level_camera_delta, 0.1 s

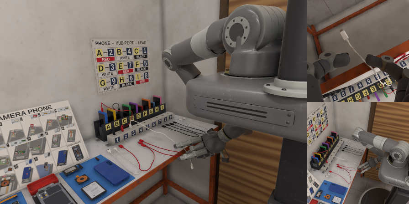R 179 514 815, -62 72 33, -77 -44 -47, 27, tips 0 -26 157, 30 122 159, 0 24 160, -30 123 158. Base. Camera 1267, -1 27 96, 100 4 0

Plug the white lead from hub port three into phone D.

R500504501505493496501t500500500i500503497m500500500r500501499 B500500500
